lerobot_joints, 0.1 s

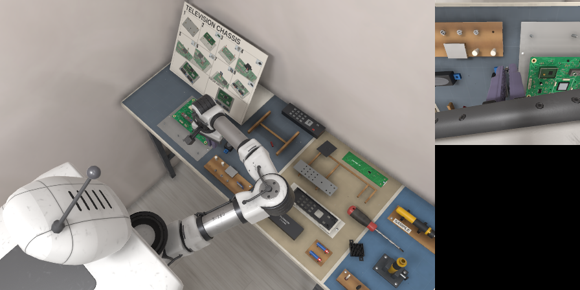R joints 35 106 -90 117 -75 83 -111, 629 182 80, -1 0 -100, -21 98 0, 8. Torso joints 543. Base. Camera 245 -395 1282, 28 41 -87, 70 -71 -10
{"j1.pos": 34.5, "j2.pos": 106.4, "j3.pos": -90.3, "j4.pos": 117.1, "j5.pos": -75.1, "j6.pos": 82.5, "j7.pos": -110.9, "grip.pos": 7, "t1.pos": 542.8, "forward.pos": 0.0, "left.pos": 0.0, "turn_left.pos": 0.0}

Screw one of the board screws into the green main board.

{"j1.pos": 28.7, "j2.pos": 104.2, "j3.pos": -91.1, "j4.pos": 106.5, "j5.pos": -76.4, "j6.pos": 85.3, "j7.pos": -130.3, "grip.pos": 0, "t1.pos": 542.8, "forward.pos": 0.0, "left.pos": 0.0, "turn_left.pos": 0.0}
